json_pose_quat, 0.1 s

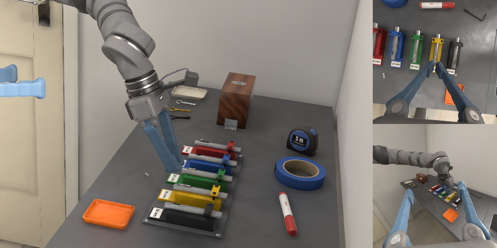R 441 -169 264, 68 73 -7, 73 -67 16, 124. L 694 -50 86, 42 0 -91, -1 -100 0, 4. Camera 886 -983 620, -17 89 -42, 97 22 8
{"right": {"position": [0.441, -0.169, 0.264], "rotation": [0.222, -0.646, -0.342, -0.645], "gripper": 0.124}, "left": {"position": [0.694, -0.050, 0.086], "rotation": [0.001, -0.977, 0.003, -0.213], "gripper": 0.004}}

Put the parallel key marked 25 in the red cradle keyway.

{"right": {"position": [0.441, -0.170, 0.264]}, "left": {"position": [0.714, -0.051, 0.076], "rotation": [0.000, -0.987, 0.003, -0.161], "gripper": 0.007}}
